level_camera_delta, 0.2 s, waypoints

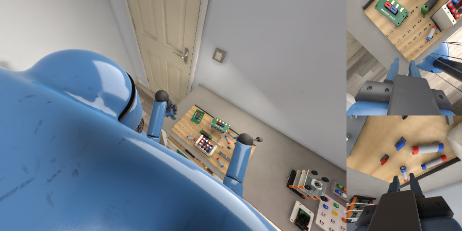R 478 814 211, 40 91 13, -28 -1 96, 30. L 8 718 390, 32 95 -2, -6 0 -100, 30. Base. Camera 874, 0 88 48, 100 0 0

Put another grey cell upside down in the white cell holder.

R499499500500500500500 L500500500 B500500500
